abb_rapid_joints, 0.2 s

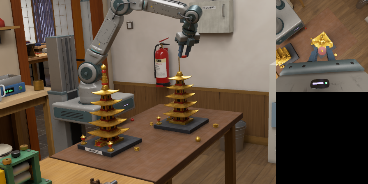R joints -17 26 -1 81 22 93 46, 492 212 386, -41 27 -87, 55 84 0, 28. Torso joints 529. Base. Camera 1372 -1442 631, -56 80 -22, 82 57 -6
MoveAbsJ [-17.1,25.7,-1.3,81.0,22.3,93.2,46.3], vmax, fine, tool0;
g_MoveTo 28.3;
Set_torso [528.5];
Set_base [0.0,0.0,0.0];

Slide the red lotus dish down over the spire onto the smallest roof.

MoveAbsJ [-18.2,23.7,-0.8,82.1,22.8,93.8,48.1], vmax, fine, tool0;
g_MoveTo 0.2;
